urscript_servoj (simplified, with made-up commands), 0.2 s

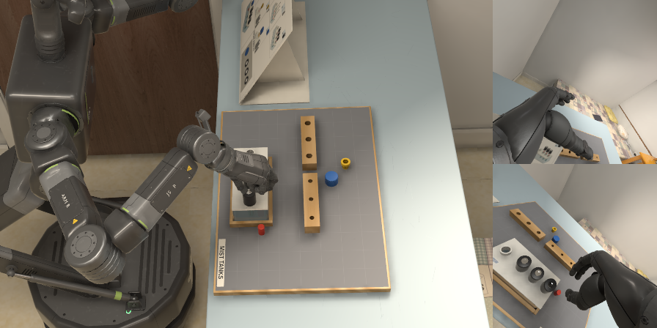R joints 103 70 -76 115 76 -76 39, 500 -295 170, 0 0 -100, 99 14 0, 26, tips 15 26 124, 23 68 125, 6 68 125, -10 40 63, -21 39 58. L joints 76 35 -5 97 73 -82 77, 573 214 415, 20 -95 -24, -97 -22 5, 96, tips 15 12 123, 21 -106 124, 4 -106 125, -13 -107 122, -28 -104 102. Torso joints 193. Base. Camera 559 -1422 1637, -4 63 -77, 100 -2 -7
right: servoj([1.7987, 1.2162, -1.3268, 2.0101, 1.3345, -1.3319, 0.6773])
right: rq_move(185)
right: set_thumb([0.015, 0.026, 0.124])
right: set_index([0.023, 0.068, 0.125])
right: set_middle([0.006, 0.068, 0.125])
right: set_ring([-0.010, 0.040, 0.063])
right: set_little([-0.021, 0.039, 0.058])
left: servoj([1.3187, 0.6096, -0.0858, 1.6852, 1.2699, -1.4368, 1.3449])
left: rq_move(0)
left: set_thumb([0.015, 0.012, 0.123])
left: set_index([0.021, -0.106, 0.124])
left: set_middle([0.004, -0.106, 0.125])
left: set_ring([-0.013, -0.107, 0.122])
left: set_little([-0.028, -0.104, 0.102])
set_torso([0.193])
set_base([0.000, 0.000, 0.0000])

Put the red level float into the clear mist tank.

right: servoj([1.7655, 1.2220, -1.3481, 2.0144, 1.2554, -1.3343, 0.7749])
right: rq_move(184)
right: set_index([0.024, 0.067, 0.125])
right: set_ring([-0.010, 0.040, 0.064])
right: set_little([-0.021, 0.039, 0.059])
set_base([0.000, 0.000, 0.0001])
